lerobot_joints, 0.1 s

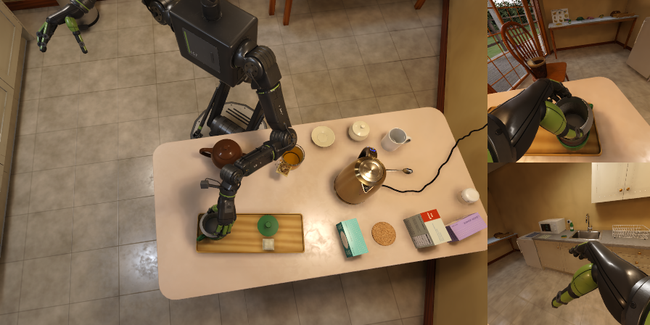R joints 14 118 21 133 72 -54 118, 436 -270 540, 65 41 -63, 70 -64 31, 96, tips 15 -12 123, 21 106 124, 4 106 125, -13 107 122, -28 104 102. L joints 16 38 -6 103 14 -69 77, 564 385 144, 47 -26 -84, -59 -80 -8, 73, tips 14 1 125, 22 -83 125, 4 -90 126, -13 -90 122, -28 -90 109. Torso joints 420. Base. Camera 651 603 1335, -28 -21 -94, -59 81 -1
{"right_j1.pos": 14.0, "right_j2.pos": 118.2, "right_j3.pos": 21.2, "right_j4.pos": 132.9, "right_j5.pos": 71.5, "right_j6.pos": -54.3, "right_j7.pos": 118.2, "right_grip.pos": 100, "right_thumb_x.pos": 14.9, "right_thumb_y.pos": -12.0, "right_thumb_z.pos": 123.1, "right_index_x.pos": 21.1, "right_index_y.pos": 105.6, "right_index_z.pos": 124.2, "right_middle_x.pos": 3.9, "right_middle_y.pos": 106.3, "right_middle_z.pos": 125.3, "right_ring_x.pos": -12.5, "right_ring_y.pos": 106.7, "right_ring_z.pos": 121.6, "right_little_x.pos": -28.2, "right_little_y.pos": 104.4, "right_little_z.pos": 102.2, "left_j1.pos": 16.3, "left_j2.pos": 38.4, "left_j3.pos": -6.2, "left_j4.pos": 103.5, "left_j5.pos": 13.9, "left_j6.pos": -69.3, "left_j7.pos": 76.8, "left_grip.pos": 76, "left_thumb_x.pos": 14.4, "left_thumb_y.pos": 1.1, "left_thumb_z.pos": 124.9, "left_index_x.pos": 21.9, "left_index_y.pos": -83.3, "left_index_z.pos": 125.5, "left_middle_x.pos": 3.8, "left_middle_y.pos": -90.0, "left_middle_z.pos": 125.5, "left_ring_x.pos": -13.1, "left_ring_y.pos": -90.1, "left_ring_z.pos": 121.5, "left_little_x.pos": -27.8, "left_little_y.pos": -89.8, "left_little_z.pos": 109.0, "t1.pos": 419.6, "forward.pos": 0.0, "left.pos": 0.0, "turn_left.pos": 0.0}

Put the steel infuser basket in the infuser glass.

{"right_j1.pos": 14.0, "right_j2.pos": 118.2, "right_j3.pos": 21.2, "right_j4.pos": 132.9, "right_j5.pos": 71.5, "right_j6.pos": -54.3, "right_j7.pos": 118.3, "right_grip.pos": 100, "right_thumb_x.pos": 14.9, "right_thumb_y.pos": -12.0, "right_thumb_z.pos": 123.1, "right_index_x.pos": 21.1, "right_index_y.pos": 105.6, "right_index_z.pos": 124.3, "right_middle_x.pos": 3.9, "right_middle_y.pos": 106.3, "right_middle_z.pos": 125.3, "right_ring_x.pos": -12.6, "right_ring_y.pos": 106.7, "right_ring_z.pos": 121.6, "right_little_x.pos": -28.2, "right_little_y.pos": 104.3, "right_little_z.pos": 102.2, "left_j1.pos": 15.9, "left_j2.pos": 38.1, "left_j3.pos": -6.2, "left_j4.pos": 103.0, "left_j5.pos": 13.5, "left_j6.pos": -68.5, "left_j7.pos": 76.9, "left_grip.pos": 60, "left_thumb_x.pos": 14.4, "left_thumb_y.pos": -10.9, "left_thumb_z.pos": 125.9, "left_index_x.pos": 20.9, "left_index_y.pos": -83.3, "left_index_z.pos": 125.5, "left_middle_x.pos": 4.2, "left_middle_y.pos": -81.7, "left_middle_z.pos": 124.4, "left_ring_x.pos": -13.4, "left_ring_y.pos": -87.4, "left_ring_z.pos": 121.6, "left_little_x.pos": -27.0, "left_little_y.pos": -90.4, "left_little_z.pos": 108.7, "t1.pos": 419.6, "forward.pos": -0.1, "left.pos": 0.1, "turn_left.pos": 0.0}
